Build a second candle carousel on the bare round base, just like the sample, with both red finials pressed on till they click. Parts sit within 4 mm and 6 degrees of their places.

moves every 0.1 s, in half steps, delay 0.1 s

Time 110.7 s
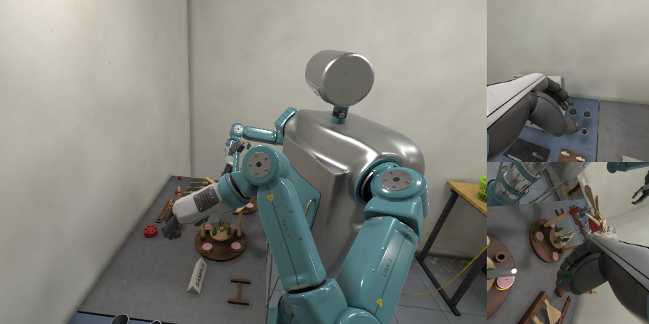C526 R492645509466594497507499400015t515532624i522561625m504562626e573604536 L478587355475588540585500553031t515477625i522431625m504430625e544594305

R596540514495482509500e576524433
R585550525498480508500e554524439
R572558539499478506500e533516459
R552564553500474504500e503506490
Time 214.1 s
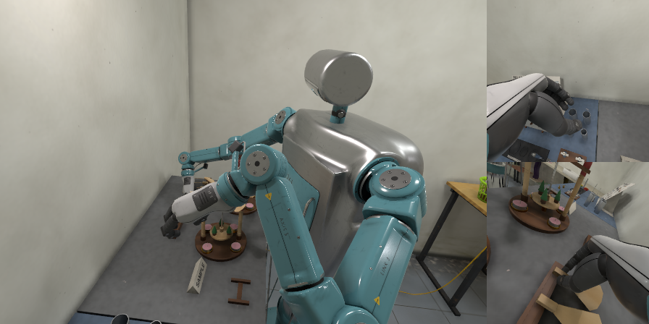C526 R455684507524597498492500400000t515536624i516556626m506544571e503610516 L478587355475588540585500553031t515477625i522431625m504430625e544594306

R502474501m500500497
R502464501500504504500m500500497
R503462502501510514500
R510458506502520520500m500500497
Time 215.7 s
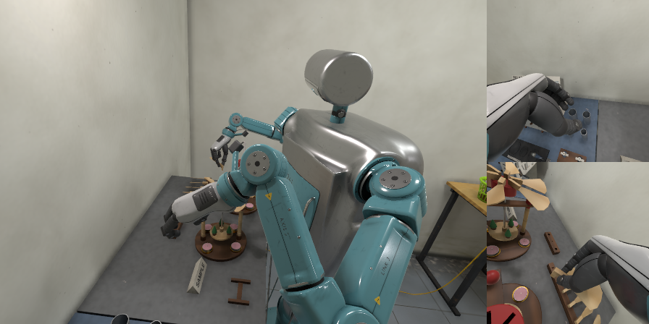C526 R485633524511598486413503452000t515535624i516555626m507545563e566601540 L478587355475588540585500553031t515477625i522431625m504430625e544594306

R566436538495552501500e563524458
R577454539493554500500e567534444
R585480537493554500500e577528434
R584500534493550500500e575520430
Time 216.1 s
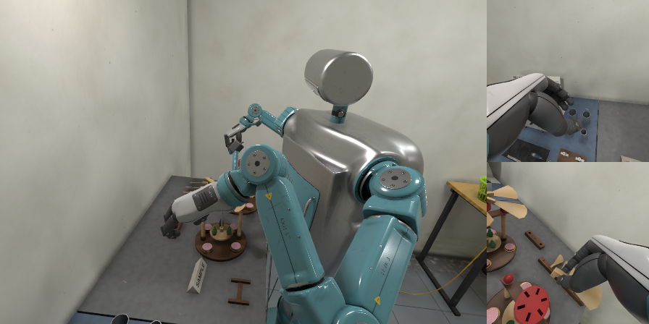C526 R499621532503598479401500488000t515535624i516555626m507545563e581605532 L478587355475588540585500553031t515477625i522431625m504430625e544594306

R572514527496540500500
R550516517496526500500
R522510506
hold
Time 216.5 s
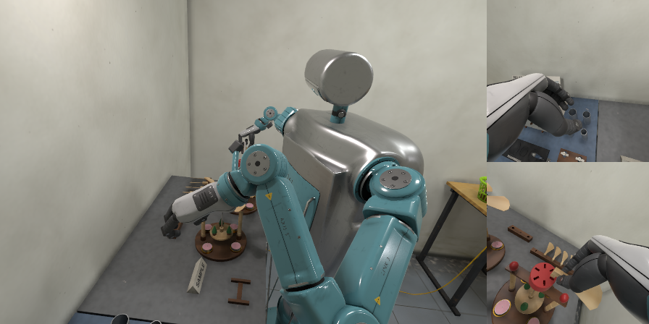C526 R512623536496597476401500514000t515535624i516555626m507545563e594609518 L478587355475588540585500553031t515477625i522431625m504430625e544594306

R500502500501500498500
hold
R500500500
R500500500501500503500
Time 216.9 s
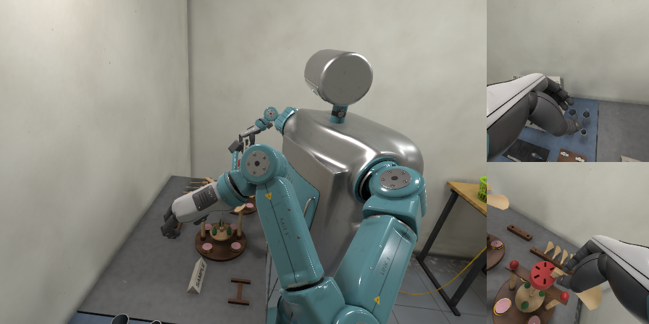C526 R512623536497597476401500514000t515535624i516555626m507545563e595609518 L478587355475588540585500553031t515477625i522431625m504430625e544594306

R499504502503502506500
R501506503505504507500
R500506500
R500508500
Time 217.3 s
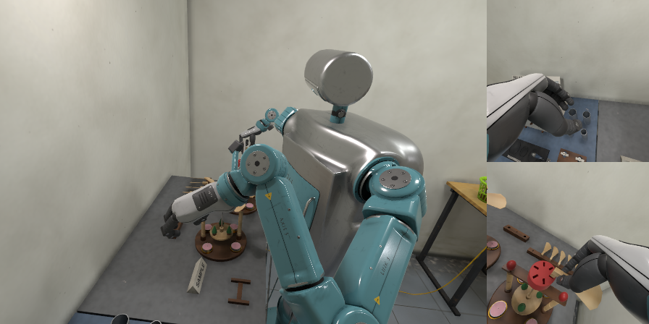C526 R512624537493597479401496515000t515535624i516555626m507545563e596610515 L478587355475588540585500553031t515477625i522431625m504430625e544594306

R500514500
R500514500
hold
R500502500
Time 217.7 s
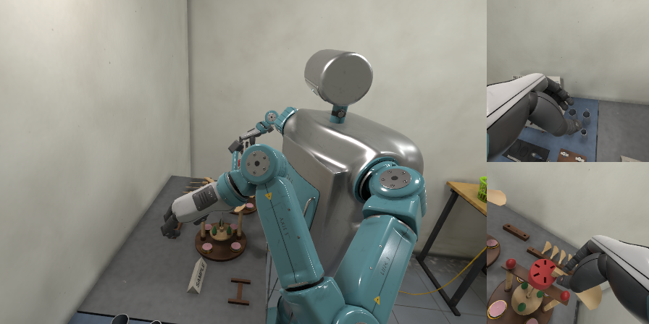C526 R512626537493597479401496515000t515535624i516555626m507545563e596611514 L478587356475588540585500553031t515477625i522431625m504430625e544594306

hold
hold
R498506499
R497510498
R497510498
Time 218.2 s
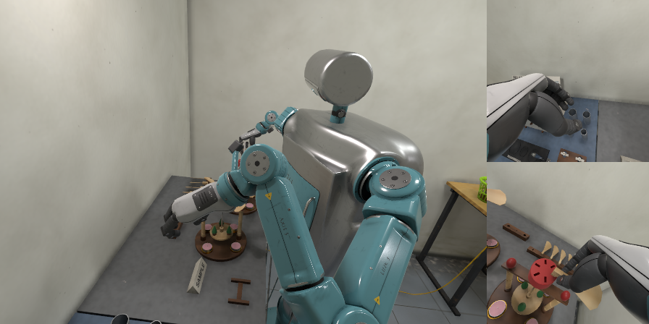C526 R512627537493597479401496515000t515535624i516555626m507545563e596612513 L478587356475588540585500553031t515477625i522431625m504430625e544594306

R495508497
hold
hold
hold
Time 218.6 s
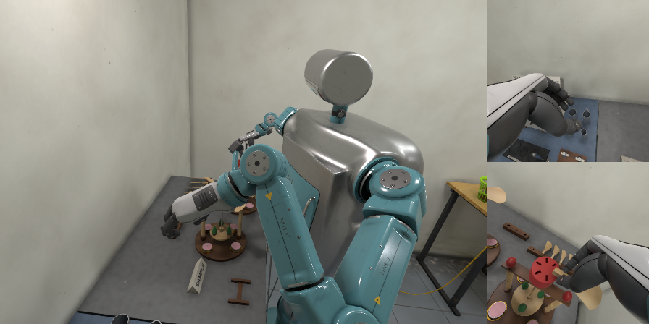C526 R511629536493597479401496515000t515535624i516555626m507545563e595612513 L478587355475588540585500553031t515477625i522431625m504430625e544594306

Rt500505498i501495498
Rt500501500i500499500
Rt500499500i500501500
Rt500499500i500501500
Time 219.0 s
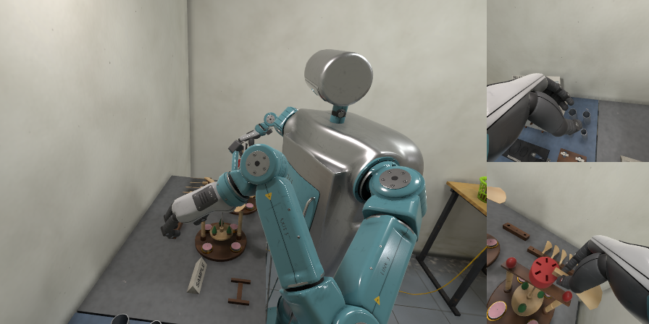C526 R511629536493597479401496515001t515535624i516556626m507545563e595612513 L478587356475588540585500553031t515477625i522431625m504430625e544594306

Rt501498500i500502500
Rt501497500i500503500
Rt500495500i499506499m500498503
Rt500497500m500500504
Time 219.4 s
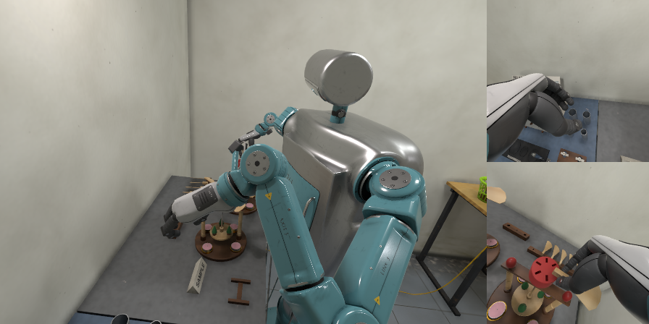C526 R511629536493597479401496515005t516532625i516559626m507545563e595612513 L478587356475588540585500553031t515477625i522431625m504430625e544594306

Rt499500500m500499507
Rt500501500i500501500m500500504
hold
Rt500501500m500500502
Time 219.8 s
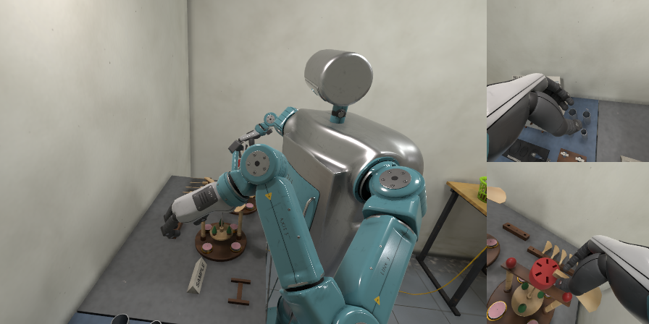C526 R511629536493597479401496515009t515530625i515563625m507544570e595612513 L478587355475588540585500553031t515477625i522431625m504430625e544594306

hold
Rm500500502
Rm500500502
R500492500500498500500t500498500i500502500
R499478502500494500500m499500502
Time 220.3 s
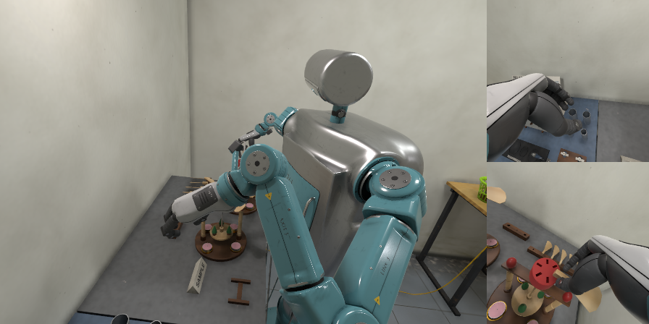C526 R511629536493597479401496515008t515531625i515563625m507544572e595612513 L478587356475588540585500553031t515477625i522431625m504430625e544594306

R494474499504484498500
R488478493507466492500m500500501
R477484484510452490500
R463490476512444491500
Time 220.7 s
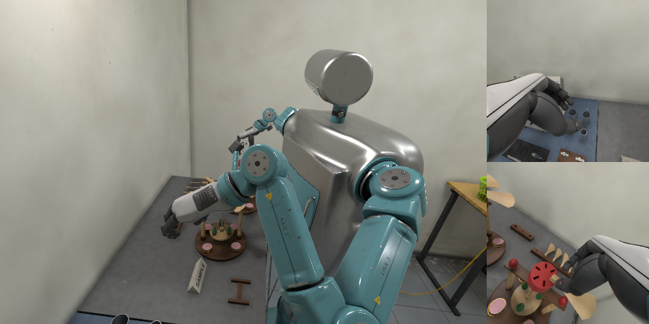C526 R510624536498598481400498502010t515529625i516565625m506544574e593609520 L478587355475588540585500553031t515477625i522431625m504430625e544594306

R446494465514442492500
R432500454516442493500
R422504446516444496500
R417508443515448497500
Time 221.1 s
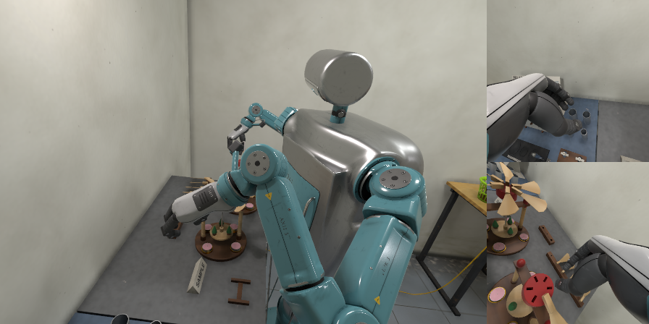C526 R500623529510599493408507461010t515529625i516565625m506544574e580602534 L478587356475588540585500553031t515477625i522431625m504430625e544594306

R422510446513456498500
R436510454509466501500
R457508471505478503500
R482504487
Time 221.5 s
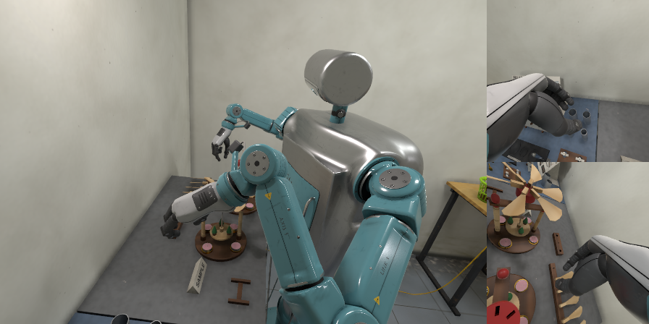C526 R483625517512599507428514432010t515529625i516565625m506544574e558596545 L478587355475588540585500553031t515477625i522431625m504430625e544594306

hold
hold
R500500500500500500500
hold
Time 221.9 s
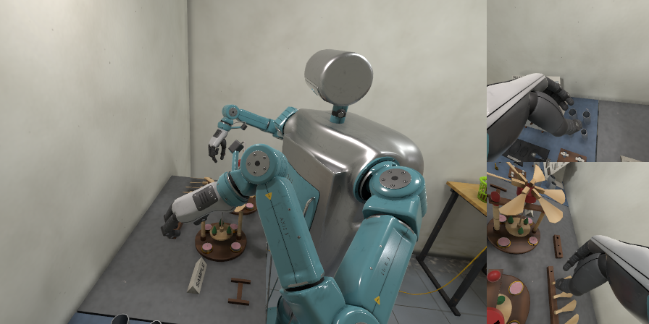C526 R482625516511599508429513431010t515529625i516565625m506544574e558596545 L478587356475588540585500553031t515477625i522431625m504430625e544594306

hold
B499496497
B496486490
B491472480
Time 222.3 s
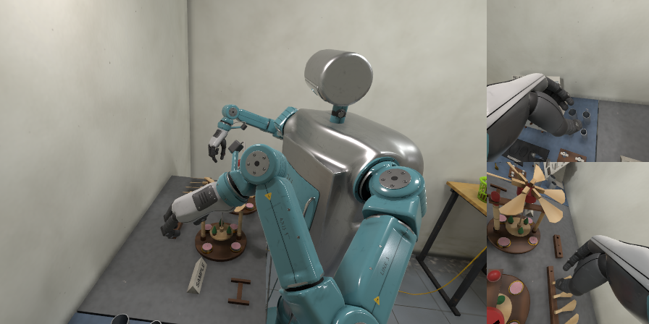C526 R482625517511599508429514431010t515529625i516565625m506544574e558595546 L478587356475588540585500553031t515477625i522431625m504430625e543594307

B487459471
B484450465
B483447462
B483449463
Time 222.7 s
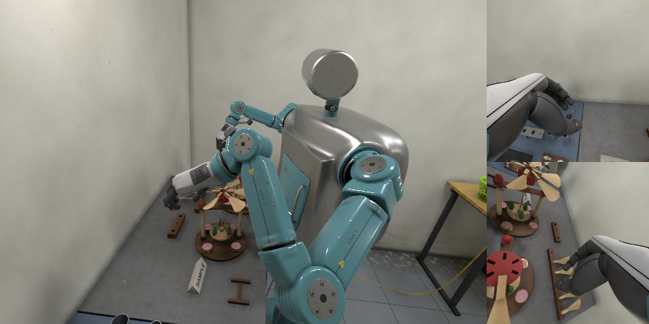C526 R492626547512599507423514438010t515529625i516565625m506544574e573596571 L472587387480588542590500544031t515477625i522431625m504430625e531594335

R501498498 B485455467
B488465474
B493478484
hold
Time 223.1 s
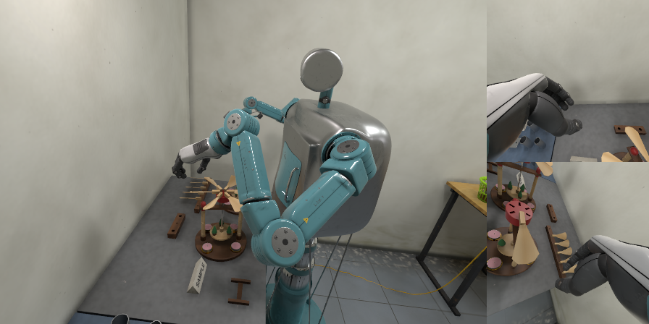C526 R504626573512599505417513445010t515529625i516565625m506544574e584596586 L470586416483588544593500536031t515477625i522431625m504430625e525594354

hold
hold
hold
hold
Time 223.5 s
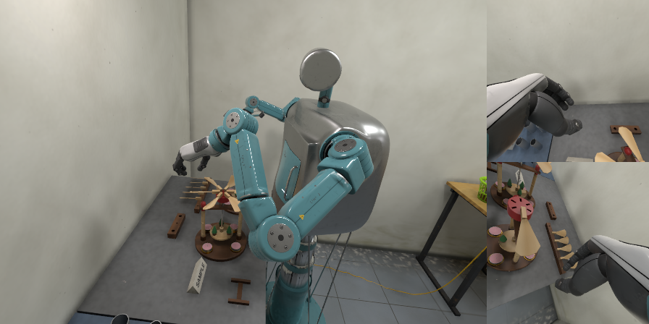C526 R505625574513599506417514446010t515529625i516565625m506544574e585596587 L469587417484588544594500535031t515477625i522431625m504430625e524594356

hold
hold
hold
hold
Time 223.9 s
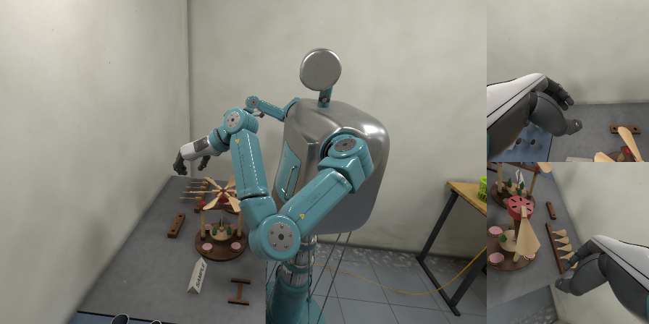C526 R505625574513599506417514446010t515529625i516565625m506544574e585595588 L470587417484588544594500535031t515477625i522431625m504430625e524594356

hold
R497502498500498500500
R485514489502492501500
R470530480502484504500
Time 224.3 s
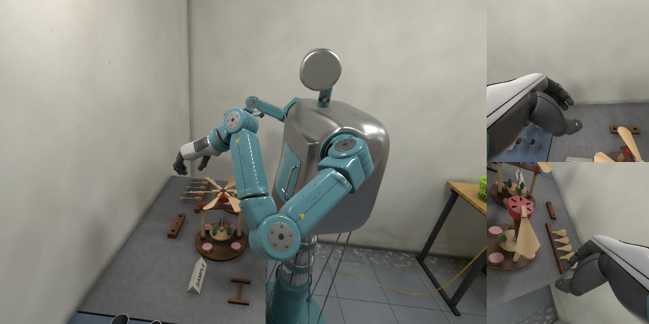C526 R505625575513599506417514446010t515529625i516565625m506544574e585595588 L470587418484588544594500535031t515477625i522431625m504430625e524594356

R454546471503474506500
R444556465504468509500
R439562462506466510500
R440564461503466511500
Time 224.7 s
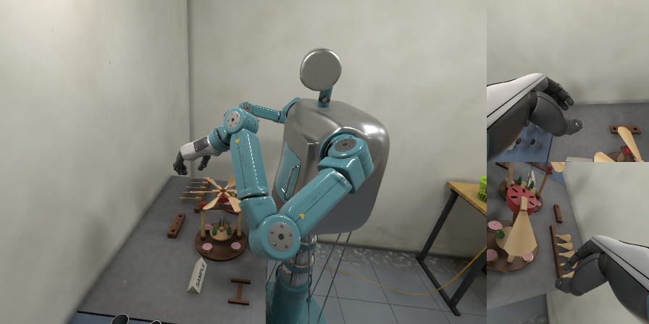C526 R496635569508599510427512432010t515529625i516565625m506544574e577594590 L470587418484588544594500535031t515477625i522431625m504430625e524594356

R440566461502464513500
R440568461502464513500
R444566465500466512500
R446564469499468513500
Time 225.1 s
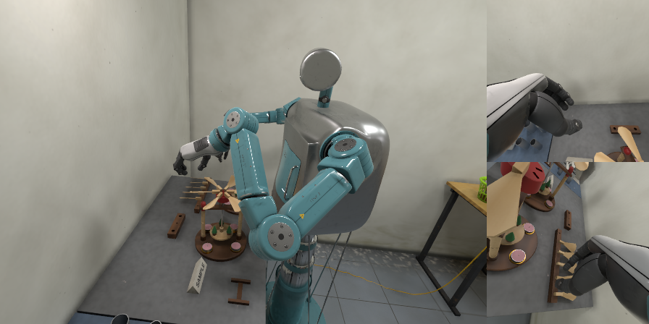C526 R481651560496599513449509414010t515529625i516565625m506544574e558589593 L470587418484588544594500535031t515477625i522431625m504430625e524594356

R446564469499468513500
R445568464497466512500
R444570461495466513500
R445570464495466513500
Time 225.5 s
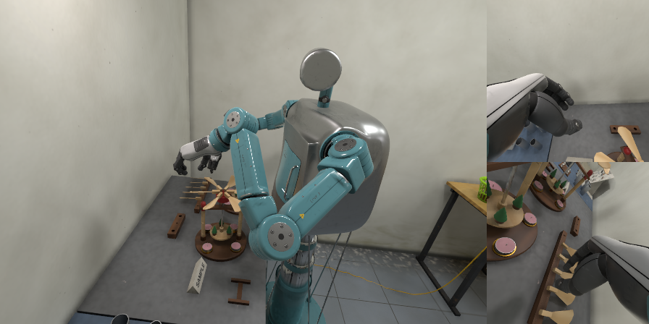C526 R469665553485598509471505404010t515529625i516565625m506544574e547604584 L470587418484588544594500535031t515477625i522431625m504430625e524594356

R453562469497470512500
R464550475497476510500
R478530485499486506500
hold
